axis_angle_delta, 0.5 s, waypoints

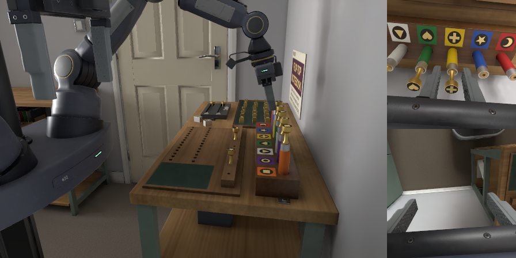R 377 -252 1091, 0 0 -100, 0 100 0, 110. L 638 249 946, 25 0 -97, 0 100 0, 32. Base. Camera 589 -552 1136, -21 92 -32, 98 21 -3

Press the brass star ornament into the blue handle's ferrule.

right position: 0.0 0.0 0.0
left position: -8.7 -12.8 -2.8; rotation: 0.00 0.04 -1.00 14.5
base: 0.0 0.0 0.0
